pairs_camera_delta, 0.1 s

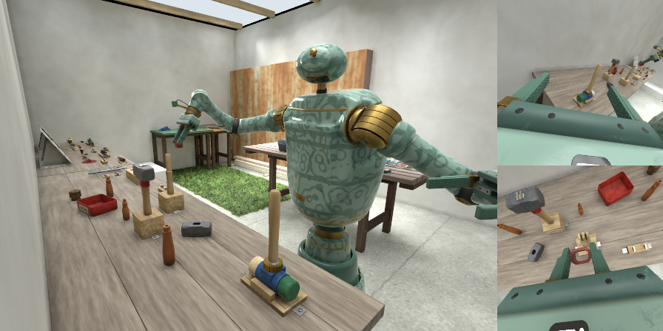R -302 -103 1084, -43 89 -16, -63 -17 75, 35. L 359 52 440, -100 5 6, 4 -30 95, 110. Base. Camera 452, 0 -97 -23

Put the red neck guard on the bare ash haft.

R: position x=-7 y=+2 z=-3 grip=-10 | L: position x=+0 y=+0 z=+0 | base forward=+0 left=+0 turn_left=+0.0
